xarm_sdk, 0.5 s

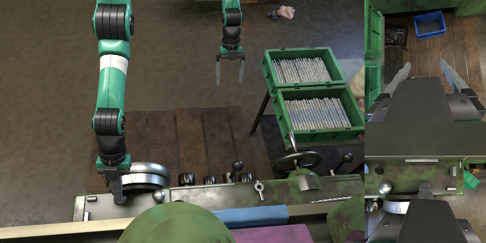R 437 -503 840, 36 -24 -90, -57 -82 0, 0. L 210 90 732, 43 -22 -88, -46 -89 0, 80. Base. Camera 749 -514 1648, -44 31 -84, 55 83 2
right.set_servo_cartesian([437.2, -503.1, 839.7, -179.9, -25.8, -34.5])
right.set_gripper_position(0)
left.set_servo_cartesian([210.0, 89.9, 732.4, -179.8, -28.8, -27.6])
left.set_gripper_position(850)
base.move(0.0, 0.0, 0.0)

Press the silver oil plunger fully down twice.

right.set_servo_cartesian([437.0, -503.0, 844.6, -179.9, -26.0, -34.5])
right.set_gripper_position(2)
left.set_servo_cartesian([210.8, 89.9, 732.6, -179.8, -28.8, -27.6])
base.move(0.1, 0.0, 0.0)
